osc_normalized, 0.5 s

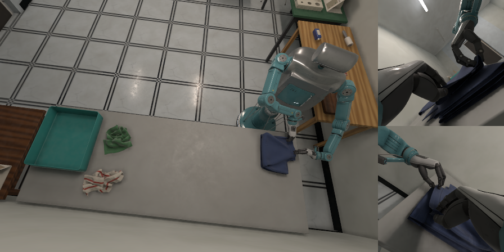R 393 125 859, 13 19 -97, 94 29 18, 6, tips 16 37 123, 21 57 124, 4 60 124. L 487 205 861, 29 -76 -59, -21 55 -81, 0, tips 15 -39 123, 20 -54 124, 4 -54 124. Base. Camera 1213 -471 2195, -37 -12 -92, -44 89 6

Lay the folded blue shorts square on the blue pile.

[-0.048, 0.090, 0.000, 0.000, 0.000, 0.000, 0.96, 0.000, 0.000, 0.000, 0.000, 0.000, 0.000, 0.000, 0.000, 0.000, 0.000, 0.000, 0.000, 0.000, 0.000, 0.000, 1.00, 0.000, 0.000, 0.000, 0.000, 0.000, 0.000, 0.000, 0.000, 0.000, 0.000, 0.000, 0.000]
